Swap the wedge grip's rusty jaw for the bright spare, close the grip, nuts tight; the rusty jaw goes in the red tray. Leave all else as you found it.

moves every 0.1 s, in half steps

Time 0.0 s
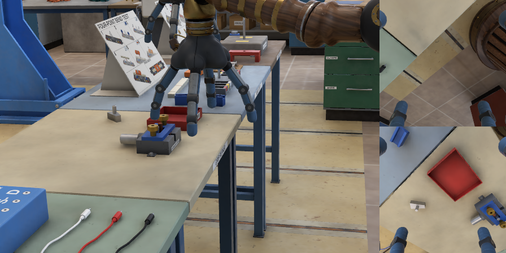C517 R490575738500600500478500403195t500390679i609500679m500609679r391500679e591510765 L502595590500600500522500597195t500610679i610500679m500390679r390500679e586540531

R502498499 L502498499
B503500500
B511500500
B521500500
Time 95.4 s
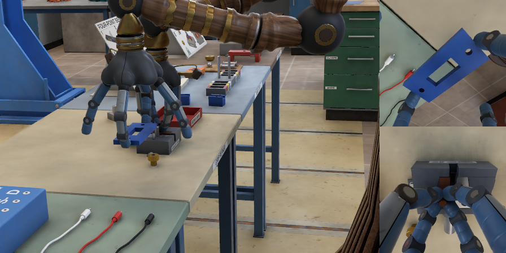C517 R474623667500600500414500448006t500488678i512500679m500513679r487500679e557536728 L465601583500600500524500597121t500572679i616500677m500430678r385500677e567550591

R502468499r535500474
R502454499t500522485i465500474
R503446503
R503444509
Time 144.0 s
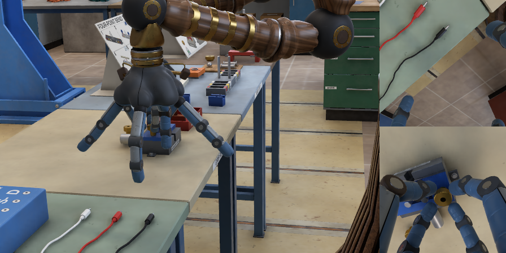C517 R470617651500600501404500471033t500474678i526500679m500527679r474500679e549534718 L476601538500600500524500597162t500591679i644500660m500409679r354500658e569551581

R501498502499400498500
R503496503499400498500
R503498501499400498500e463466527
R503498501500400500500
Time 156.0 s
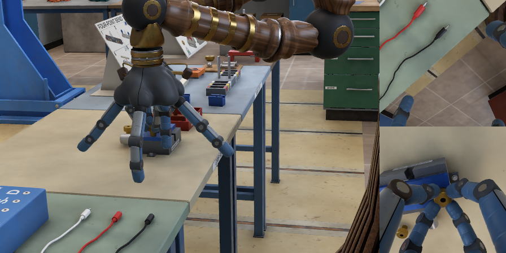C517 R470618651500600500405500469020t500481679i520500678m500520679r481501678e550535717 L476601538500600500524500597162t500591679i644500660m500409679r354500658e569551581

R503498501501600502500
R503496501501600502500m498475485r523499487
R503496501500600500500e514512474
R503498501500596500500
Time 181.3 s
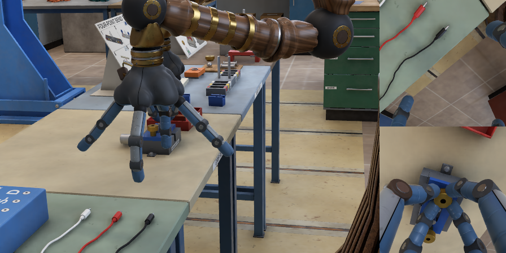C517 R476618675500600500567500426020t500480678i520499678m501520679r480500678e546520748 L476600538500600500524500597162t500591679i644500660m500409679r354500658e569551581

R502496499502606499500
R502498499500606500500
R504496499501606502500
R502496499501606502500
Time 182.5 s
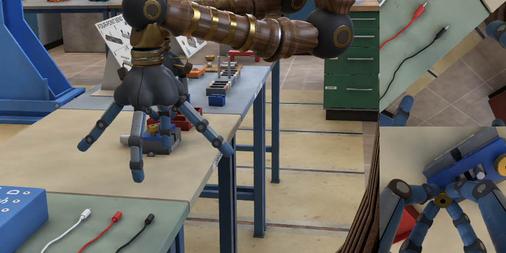C517 R476618675500600500401500513020t500481678i520500678m500521679r480500678e570544719 L476601538500600500524500597162t500591679i644500660m500409679r354500658e569551581

R502496499501604502500
R500496500501602502500
R501496502501602502500
R503496501500602500500
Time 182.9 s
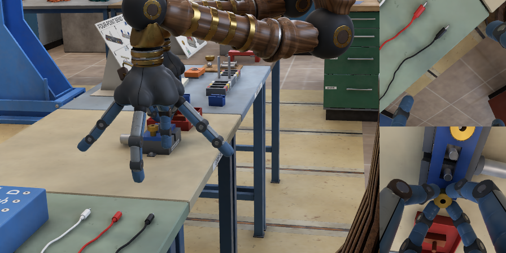C517 R476618675500600500432500573020t500481678i520500678m500521679r480500678e573545712 L476601538500600500524500597162t500591679i644500660m500409679r354500658e569551581

R503496501500600500500e502502487
R503496501501598502500
R503496501501598502500
R503496501501596502500
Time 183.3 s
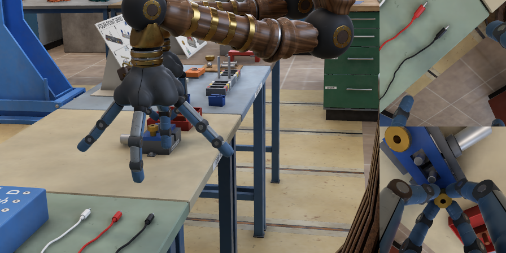C517 R476618675501600500510500599020t500481678i520500678m500521679r480500678e574546708 L476601538500600500524500597162t500591679i644500660m500409679r354500658e569551581

R503496501501596502500
R503496501500578500500
R503496501500538500500
hold
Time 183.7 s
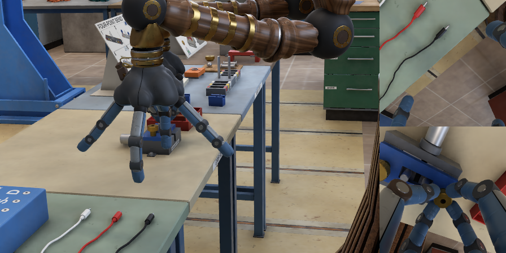C517 R476618675501600500552500585020t500481678i520500678m500521679r480500678e575547706 L476601538500600500524500597162t500591679i644500660m500409679r354500658e569551581

hold
R503496501500500500500
hold
Rt500506497i491502495m499490495r509499495
R503494501501498502500t500501500i499500500m500499500r501500500
R503494501500492500500t500499500i501500500m500501500r499500500
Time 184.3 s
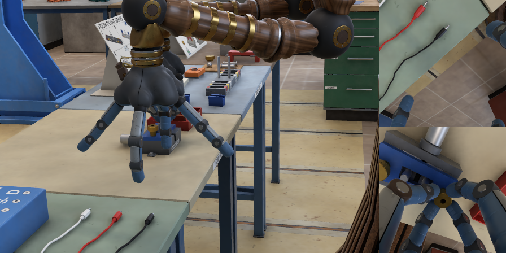C517 R476618675500600500552500586022t500480679i521500679m500521679r479500679e575547706 L476601538500600500524500597162t500591679i644500660m500409679r354500658e569551581

R503496501500482500500t500499500i501500500m500501500r499500500e493498511
R503498501500460500500t500498499i502500499m500501499r498500499
R503498503498432501500t500497499i502500499m500502499r498500499
R503498501498412501500t500495500i504500500m500504500r496500500
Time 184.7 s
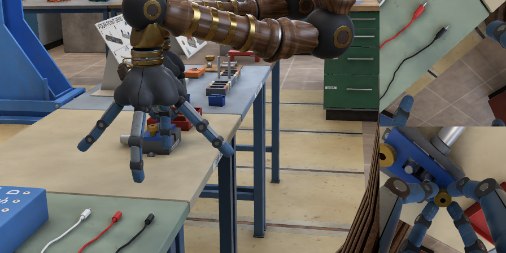C517 R476617675500600500523500597027t500477678i523500678m500524679r477500678e575547708 L476601538500600500524500597162t500591679i644500660m500409679r354500658e569551581

R503500501500402500500m500504499r496500500
R503500501500400500500m500502500e486494522
R503498503500400500500r499500500
R503498503500400500500
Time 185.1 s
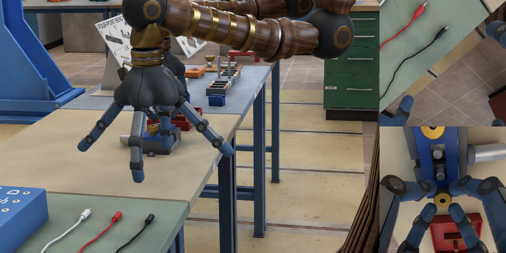C517 R476617675500600500450500586034t500473679i526500679m500527679r473500678e574546711 L476601538500600500524500597162t500591679i644500660m500409679r354500658e569551581

R503498501500400500500e484492527
R503498501500400500500
R501498504499400498500
R503500501499400498500e477486533
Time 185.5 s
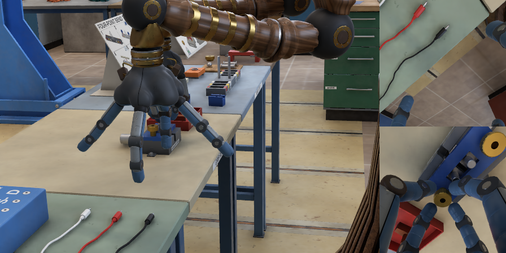C517 R476617675500600500404500527034t500473679i526500679m500527679r473500679e572545716 L476601538500600500524500597162t500591679i644500660m500409679r354500658e569551581

R501498502500400500500
R503498501500400500500
R503498501500400500500e471478546
R503498501499400498500
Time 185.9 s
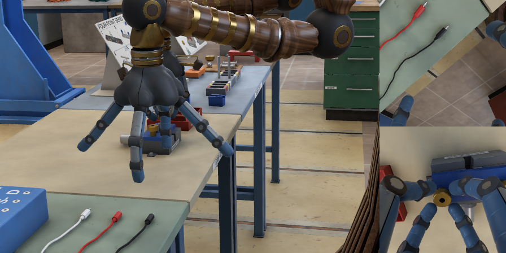C517 R476618675499600501412500452034t500473679i526500679m500527679r473500679e567541725 L476601538500600500524500597162t500591679i644500660m500409679r354500658e569551581

R503498503499400498500
R503498501499400498500
R503498501498400501500e458464550
R503498501498400501500
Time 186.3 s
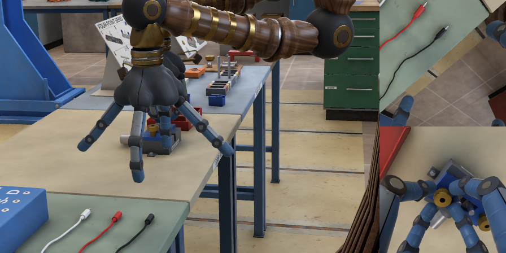C517 R476618675499600501470500405034t500473679i526500679m500527679r473500679e560535735 L476601538500600500524500597162t500591679i644500660m500409679r354500658e569551581

R501498502499400498500
R502496499499400498500
R502496499499400498500
R503498501497400499500
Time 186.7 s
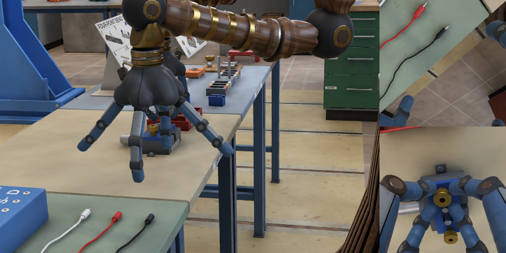C517 R476618675500600501545501411034t500473679i526500679m500527679r473500679e551525744 L476601538500600500524500597162t500591679i644500660m500409679r354500658e569551581

R501498502498400501500
R503498501498400501500
R502498499499400498500
R500496500499400498500e448444516
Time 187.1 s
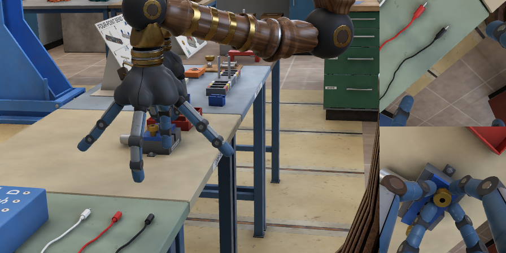C517 R476618675500600500594500467034t500473679i526500679m500527679r473500679e541515750 L476600538500600500524500597162t500591679i644500660m500409679r354500658e569551581

R500496500500400500500
R503498501498416501500
R504498501497454499500
hold
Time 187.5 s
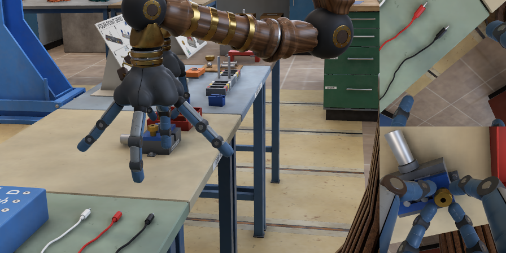C517 R476618675500600500597500525034t500473679i526500679m500527679r473500679e533506752 L476601538500600500524500597162t500591679i644500660m500409679r354500658e569551581

R501498502500500500500
hold
Rt500504500i496500500m500496500r504500500
R503498501500502500500t500505500i495500500m500495500
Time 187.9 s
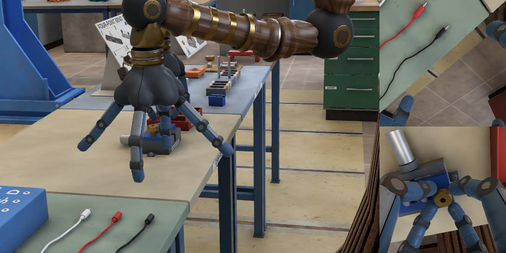C517 R476617675500600500597500525032t500474679i526500679m500526679r474500679e533506752 L476601538500600500524500597162t500591679i644500660m500409679r354500658e569551581

R503498501500504500500t500505500i495500500m500495500r505500500
R503498501500506500500t500505500i495500500m500495500r505500500
R503500501500516500500t500505500i494500500m500495500r505500500
R502500499500534500500t500501499i498500499m500499499r501500499
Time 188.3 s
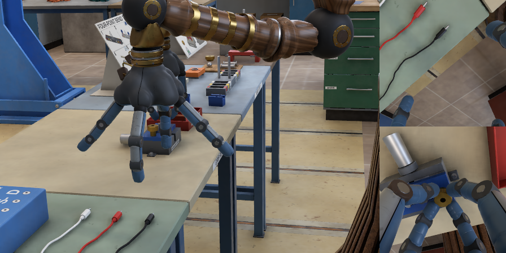C517 R476617675500600500599500515022t500480680i521500680m500522680r479500680e534507752 L476601538500600500524500597162t500591679i644500660m500409679r354500658e569551581

R503500501500556500500t500504497i493500496m500493496r506500497
R504500501500580500500t500508495i487500492m500486492r512499493
R504500499501598502500t500512494i483501490m500483491r516499491
R502498499501606502500
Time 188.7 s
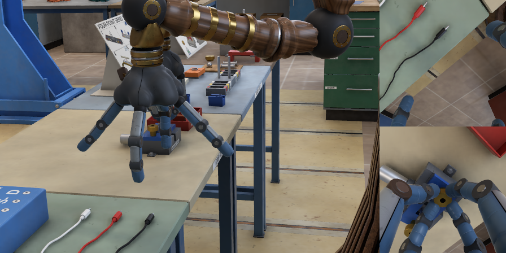C517 R476618675500600500588500453020t500480679i520500679m500520679r480500678e541515750 L476601538500600500524500597162t500591679i644500660m500409679r354500658e569551581

R502498499500606500500i484501491
R502498499500606500500m499484491
R502498499503606501500e540546467
R502498499503606501500
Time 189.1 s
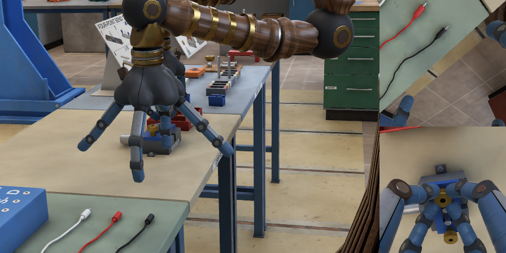C517 R476618675500600500527500404020t500480679i520500679m500520678r480500678e552527744 L476601538500600500524500597162t500591679i644500660m500409679r354500658e569551581

R502498499500606500500
R502498499500606500500
R502498499501606502500e536536452
R502498499503606501500
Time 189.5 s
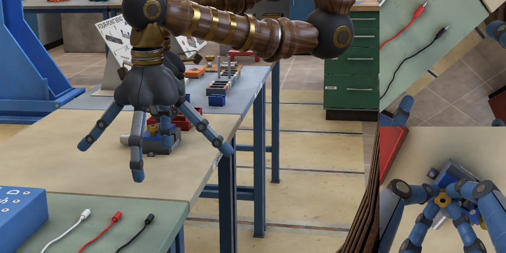C517 R476618675500600500449500414020t500480679i520500679m500520678r480500678e561536734 L476600538500600500524500597162t500591679i644500660m500409679r354500658e569551581

R502498499501606502500
R502498499501606502500
R502498499500606500500e521520455
R502498499502606499500
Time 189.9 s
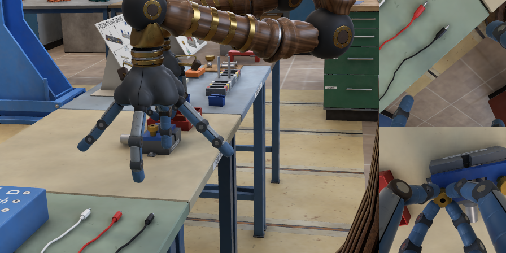C517 R476618675501600499402501478020t500480679i520500679m500520678r480500678e568542723 L476601538500600500524500597162t500591679i644500660m500409679r354500658e569551581

R503498501503604501500
R503498501501602502500e514510468
R503498501501602502500
R503498501501602502500
